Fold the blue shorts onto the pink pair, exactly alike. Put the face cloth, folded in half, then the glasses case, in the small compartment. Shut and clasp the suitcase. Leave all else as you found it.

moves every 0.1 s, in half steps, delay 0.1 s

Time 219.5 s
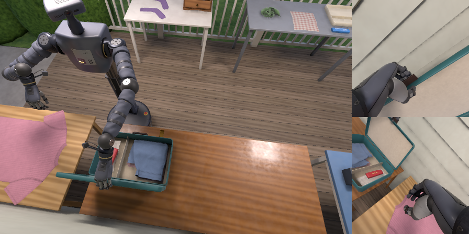C562 R295732392500600500518500402020t515529624i521564625m504564625r487565621l473567609e226723445 L406735282497597475512525596018t517463620i521431624m504429624r488426621l473427609e433691394

L503484525514500498500t498520505m500498502
L502486527512500498500t498523505i500495501
L502488529512500498500t500508501l500499500
L504488527514500498500t500499499i500501500
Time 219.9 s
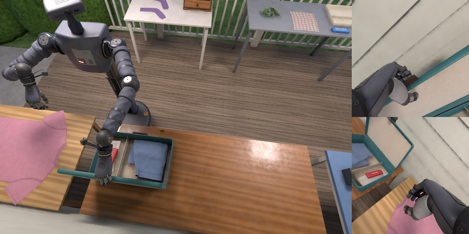C562 R295732392500600500518500402020t515529624i521564625m504564625r487565621l473567609e226723445 L407732288498599485512515598042t515483625i521426625m504427626r488426622l473426609e435688395

L503492525512500500500t500495499
L501494520510500499500
L502494518508500499500m499501500
L502494514506500499500t500499500r499501500
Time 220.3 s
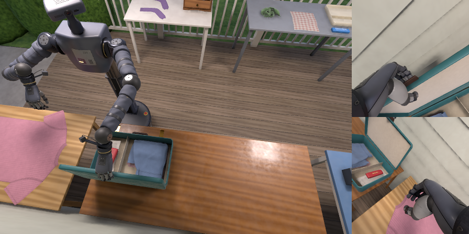C562 R295732392500600500518500402020t515529624i521564625m504564625r487565621l473567609e226723445 L408731293499600494512506599038t515479624i521427626m504427626r488427622l473425609e437686396

hold
L499498504502500500500i500501500m500502499
L500500502r500501500
Li500502500
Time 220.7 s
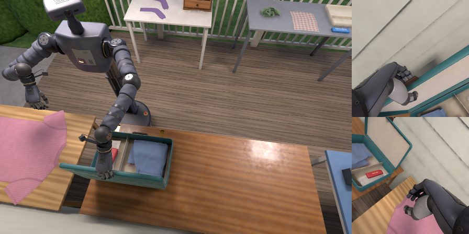C562 R295732392500600500518500402020t515529624i521564625m504564625r487565621l473567609e226723445 L408730295499600496512504599037t515479624i521427626m503427626r487427622l473425609e437685396

Lt500496500i500505500r501505500l500504500
L500498502496500499500t500489500i500512500r501511500l500511500
L501496504494500501500t501493499i500504499m501502500r500505500l500506500
L501498506494500501500t502483495i500508497m501505499r500504499
L501498508t503475490i500511495m501508498r500499500e513490508
